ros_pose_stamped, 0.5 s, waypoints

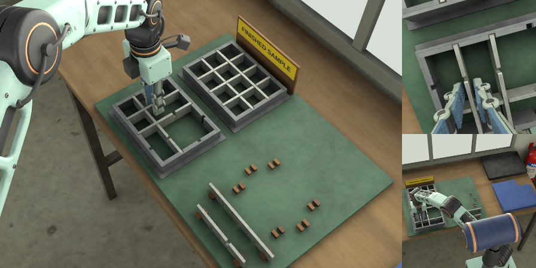R 551 347 44, 1 -1 -100, -2 -100 1, 18. Base. Camera 214 -262 905, 35 45 -82, 79 -62 0
pose: {position: {x: 0.5508, y: 0.3468, z: 0.0439}, orientation: {x: 1.000, y: -0.010, z: 0.003, w: 0.007}}
gripper: {position: 0.0183}
base: {forward: 0.0000, left: 0.0000, turn_left: 0.000}

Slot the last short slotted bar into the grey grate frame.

pose: {position: {x: 0.5507, y: 0.3468, z: 0.0559}, orientation: {x: 1.000, y: -0.009, z: 0.002, w: 0.008}}
gripper: {position: 0.0300}
